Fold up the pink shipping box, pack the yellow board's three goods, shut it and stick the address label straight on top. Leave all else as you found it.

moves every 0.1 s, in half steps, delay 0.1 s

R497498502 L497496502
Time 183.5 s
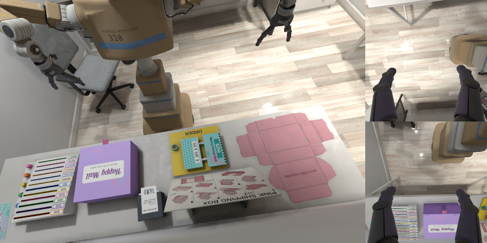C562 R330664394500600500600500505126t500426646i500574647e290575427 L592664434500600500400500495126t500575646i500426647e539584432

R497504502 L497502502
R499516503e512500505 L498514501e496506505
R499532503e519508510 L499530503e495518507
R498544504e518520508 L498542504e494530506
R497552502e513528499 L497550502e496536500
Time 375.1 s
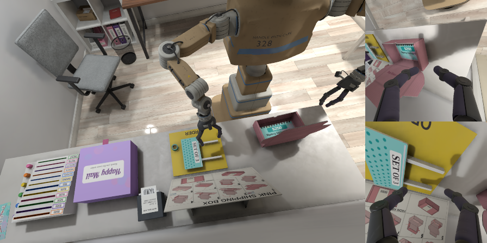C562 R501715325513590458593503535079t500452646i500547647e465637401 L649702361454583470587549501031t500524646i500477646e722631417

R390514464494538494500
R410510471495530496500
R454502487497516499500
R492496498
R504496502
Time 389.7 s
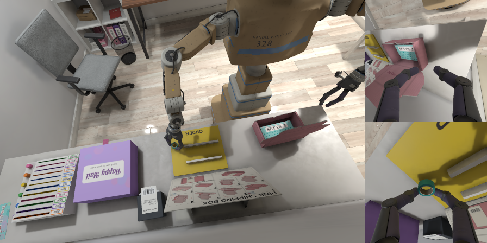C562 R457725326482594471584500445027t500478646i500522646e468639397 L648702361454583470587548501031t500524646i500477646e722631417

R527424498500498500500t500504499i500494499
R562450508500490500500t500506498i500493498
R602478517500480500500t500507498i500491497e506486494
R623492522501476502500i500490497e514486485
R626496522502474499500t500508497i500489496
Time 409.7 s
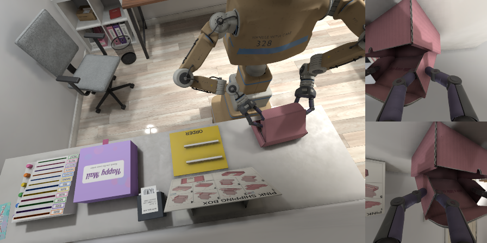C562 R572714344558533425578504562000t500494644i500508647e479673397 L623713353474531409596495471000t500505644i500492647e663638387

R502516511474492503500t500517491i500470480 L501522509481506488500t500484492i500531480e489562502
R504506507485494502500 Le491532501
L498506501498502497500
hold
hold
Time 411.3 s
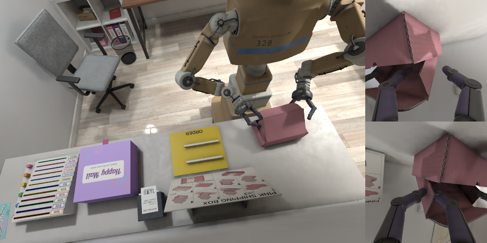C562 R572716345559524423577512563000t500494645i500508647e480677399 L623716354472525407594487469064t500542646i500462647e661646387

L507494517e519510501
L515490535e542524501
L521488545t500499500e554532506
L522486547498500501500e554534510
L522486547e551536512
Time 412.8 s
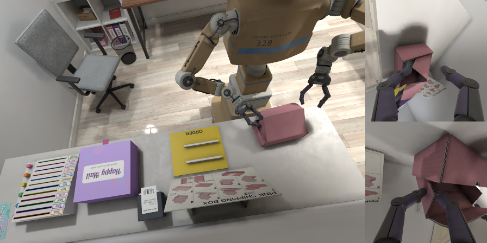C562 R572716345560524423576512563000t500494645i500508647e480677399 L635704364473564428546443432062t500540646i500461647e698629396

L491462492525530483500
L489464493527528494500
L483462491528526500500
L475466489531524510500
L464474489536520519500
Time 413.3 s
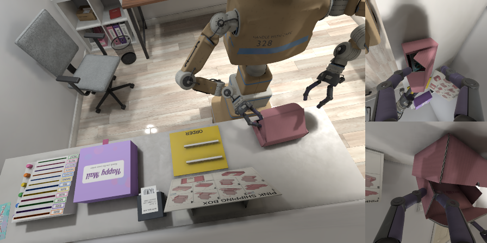C562 R572716345560524423576512563000t500494645i500508647e480677399 L630695362461580454524460411062t500540646i500461647e708622405

L454486487538516526500
L444494483541512532500
L442498480543508535500
L442502480544504537500
L444514483532502528500
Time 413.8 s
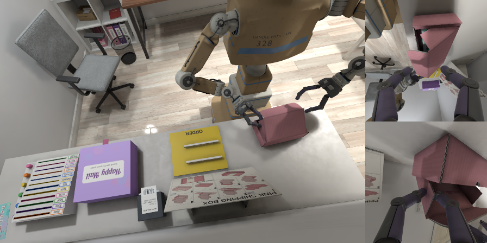C562 R572716345560524423576512563000t500494645i500508647e480677399 L615694357436576489520502402062t500540646i500461647e704630399

Rt500515493i500468477 L444530486
L443538489
L446540490e451522471
L454538492e455520477
L467534494
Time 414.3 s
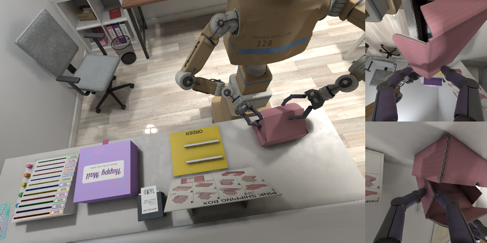C562 R572716345560524423576512563000t500494645i500508647e480678399 L601703354432573494519510402062t500540646i500461647e691637392

L483522498
L494508501
hold
Li500501500
Rt500513494i500470480
Rt500506497i500485492
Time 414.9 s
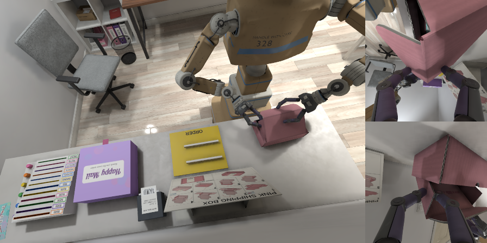C562 R572716345560524423576512563000t500494645i500508647e480678399 L598706353432573493519509402063t500540646i500460647e689639391

R501498502t500499500i500501500
Rt500497500i500502500 Li500502500
Rt500496500i500504499
Rt500486501i500512499 Lt500499500
Rt500485501i500513499
Rt500491501i500508500
Rt500498500
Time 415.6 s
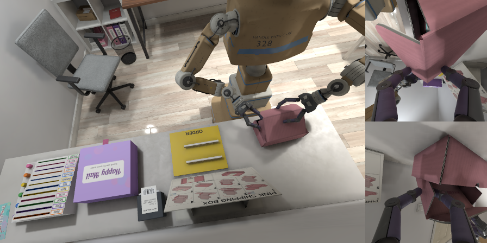C562 R572716345560524424576512564025t500479646i500520646e480677399 L598706353432573493519509402063t500540646i500460647e689639391

R482490522
R456482548
R440478564i500499500 Lt500499500
R437476564 Li500502499
R451474535495480512500i500499500
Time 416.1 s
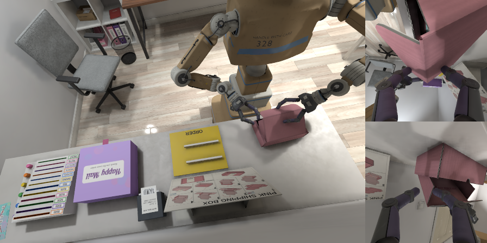C562 R563713354560525424576512564027t500478646i500522646e470674408 L598706353432573493519509402062t500540646i500461647e689639391

R467474496491452528500
R476478470490436538500
R476482466492434542500 Lt500498500i500500501
R475478464491432544500
R475476461491432544500
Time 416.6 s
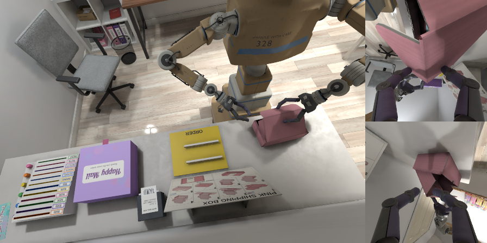C562 R555708353579539453534534587026t500479646i500521646e459650411 L598706353432573493519509402062t500540646i500461646e689639391

R482476457486436545500e533448433
R496478454480440546500
R514482444469448546500 L502498503
R530488436456454544500
R542494432449456543500 Li500500499
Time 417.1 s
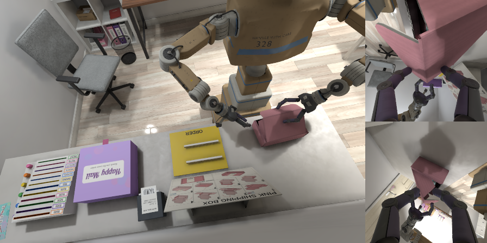C562 R554705341574565485470552580026t500478646i500521646e471637393 L598706353432573493519509402062t500539646i500461647e689639391

R545498433444458544500
R549500437445460541500
R556502445446460538500
R571510459448456539500 Li500500501
R593518477453450539500
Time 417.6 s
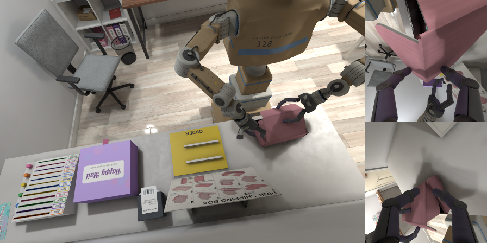C562 R566706324554580475426560530026t500478646i500521646e493629378 L598706353432573493519509402062t500539646i500461646e689639391

R608524491456448539500
R610526499457450538500e631490471
R598532502463456533500e621502481
R575540503472466523500e598516490 Lt500499501
R542550506484480512500e556536493
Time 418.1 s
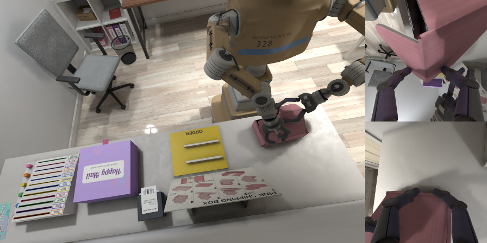C562 R591714320540585466409533475026t500478646i500521646e523628371 L598706353432573493519509402062t500539646i500461647e689639391

R516554507493492504500e524552493 Lt500499500
R500540512e500542496
R495518519
R497502518 L500504500492500498500
L501510497481500495500
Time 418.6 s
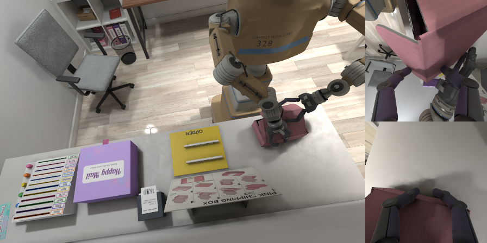C562 R595724323539585464410528468026t500479646i500521646e525635370 L598707353432573492519507402062t500539646i500460647e689639391

R499496505 L503518494476500495500i500501499
L503522489477500497500
L504524484482500497500t500501500
R499498503 L503522482
L502520487489500497500i500503500
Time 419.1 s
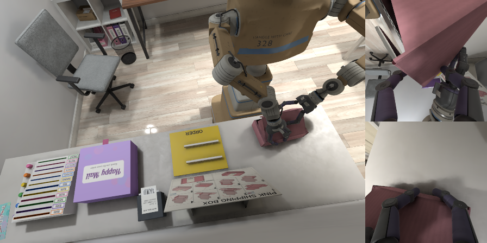C562 R594724323539585464410528468026t500479646i500521646e525635370 L599712350434573481519491402064t500539646i500458646e690642391

Rt500500501 L502518499482498497500t500498500
L500516507479498496500t500493499i500510500
L499514510482500497500t500489499i500516499
L499512510489500497500t500487498i500519498
L499508510t500490498i500513498
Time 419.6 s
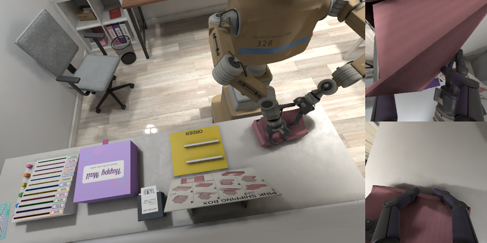C562 R594724323539585464410528468026t500478647i500521646e525635370 L599716349436571470519477405060t500539646i500462646e691645392

L498506513507500500500t500493499i500504499
L498504513518500503500t500495500i500499500
Rt500500499 L498502513523500503500t500496500i500498500
L499504514521500504500t500497500i500499500
L496506514521500504500i500502500
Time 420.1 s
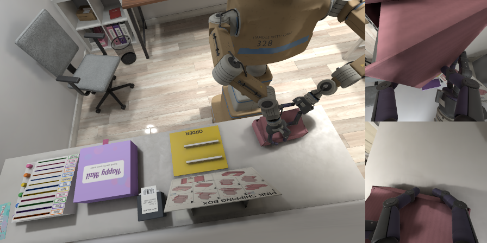C562 R594724323539585464410528468026t500479646i500521646e525635370 L599717351435572477519487403066t500542646i500459646e691645392

L496508514520500502500t500491499i500508499
L496508514518502503500t500489499i500511499
L498510513515502503500t500488499i500512499
L499512510515500503500t500487499i500512499
L498514508515500503500
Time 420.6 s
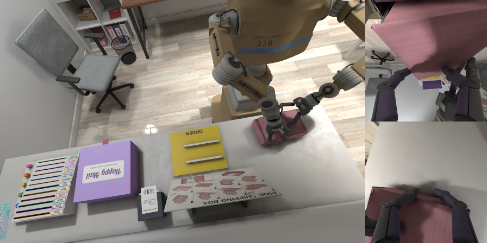C562 R594724323539585464410528468026t500478646i500521646e525635370 L598718353433573486519499402060t500540646i500464646e689647392

L499510505514500501500t500496500i500504500
L499508505513500502500t500508501i500490501
L500508504510500501500t500510501
L500508504t500510501
Lt500510501i500496500
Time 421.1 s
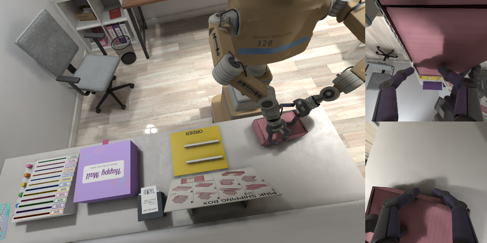C562 R595724324539585464409528468026t500478646i500521646e525635370 L598719354431572492519507402054t500534645i500463646e688648391

Lt500511501
Lt500511501
Lt500512501
R498498501 Lt500512501
R496498500 Lt500513502
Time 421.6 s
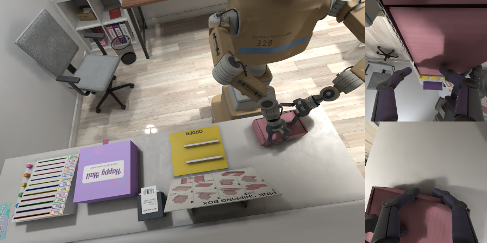C562 R594724323539585464409528468026t500478646i500521646e525635370 L598719354431572492519507402059t500536645i500461646e688648391

Lt500513502
Lt500514502
hold
Lt500514501
R499492498i500499500 L502506499t500502501i500505500
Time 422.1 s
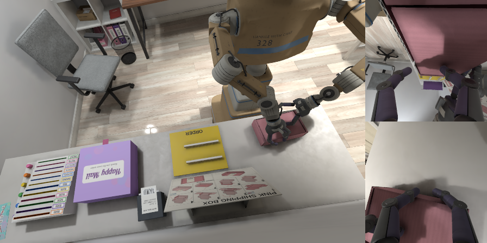C562 R594724323539585464409528468026t500478646i500521646e524635370 L598719354431572492519507402061t500539646i500461646e688648391

R500472496t500505499i500492498 L507486500t500498500
R499450494502504499500t500511496i500483494 L521464504t500496500i500505500
R491446501511512496500t500517493i500475489 L546438513t500495500i500505500e544456516
R482454508523522492500t500497502i500506502 L576432521t500495500i500505500
R471464514534532487500t500491504 L592430523t500495500
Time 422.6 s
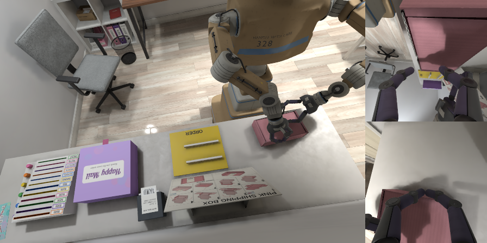C562 R592714322539586467408533478000t500489642i500505641e522629371 L608709356432573493520508402049t500534646i500468646e698640395

R465470515543540482500 L593434513495502499500t500492499i500511498
R462472517546544483500 L574460476472500488500t500498500i500502500
R460474518546544483500 L553488440449496479500i500498500
R458474519545544481500 L542502421437494474500
R458474519546544480500 L540504417434494473500e504502502
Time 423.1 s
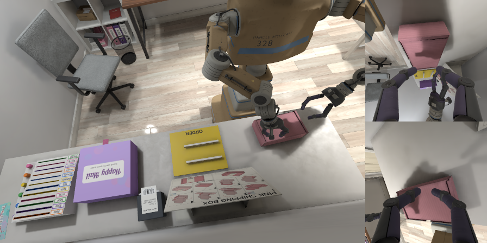C562 R582707327545588486417547531022t500481646i500519646e511629372 L627702346441574468521475405043t500530646i500471646e709634403

R460476518547542482500 L539504420434494473500e502514499
R458474519547544482500 L541504419432494474500e504526500
R459474521546544483500 L544506415431494473500
R459474521545544481500 L544506415431494473500
R459476521545542481500 L542508416432492474500
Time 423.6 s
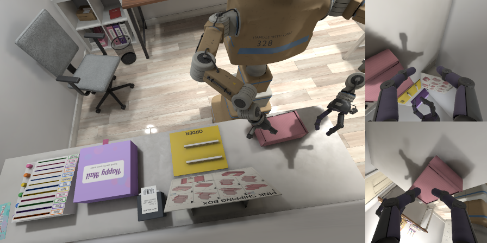C562 R572701332557582502447536577022t500481646i500519646e498632376 L637703323459554427512423437044t500530646i500470646e710641403

R459474521547542482500 L541508423439492478500
R461476520547544482500 L528502456462494485500
R465478520541540483500 L511498487483498494500
R478486515525522491500
L499498503
